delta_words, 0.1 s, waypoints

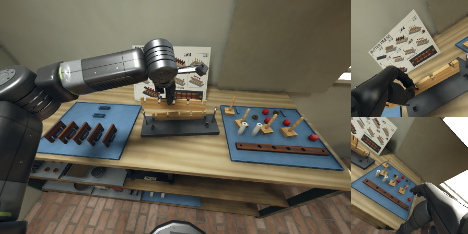R 461 237 171, 0 100 0, 10 0 100, 96, tips 15 -12 123, 21 106 124, 4 106 125, -13 107 122, -28 104 102. L -29 318 400, -3 100 0, 3 0 -100, 3, tips 14 -38 125, 24 -55 126, 7 -56 126, -10 -42 56, -22 -42 51. Base. Head 6 37. Camera 496, -1 72 70, 100 2 0

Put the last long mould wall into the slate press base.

R right 0 tipaway 0 L right 18 down 20 near 7 cw 2 tipright 1 close 3t502485495i498508497m499507496r500499500l500500500 B500500500 E499501
